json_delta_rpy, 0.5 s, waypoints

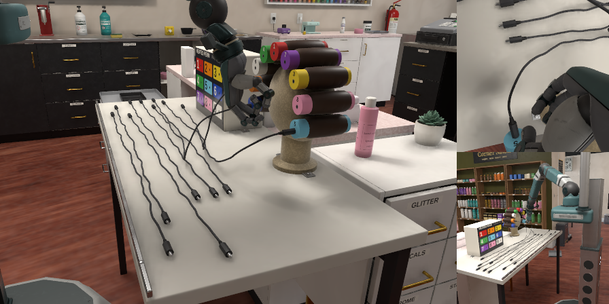R 604 -367 165, 60 -66 -45, -14 47 -87, 10, tips 17 30 106, 18 66 108, 6 44 74. Camera 254 -1036 370, 34 87 -36, 93 -36 2

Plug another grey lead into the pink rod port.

{"arm": {"position": {"x": -26.1, "y": 4.2, "z": 19.1}, "rotation": {"roll": 7.8, "pitch": -7.1, "yaw": -18.2}, "grip": 0.49, "thumb": {"thumb_x": -0.1, "thumb_y": -25.2, "thumb_z": 18.0}, "index": {"index_x": -2.1, "index_y": 22.4, "index_z": 16.7}, "middle": {"middle_x": 0.5, "middle_y": -0.1, "middle_z": -0.3}}}
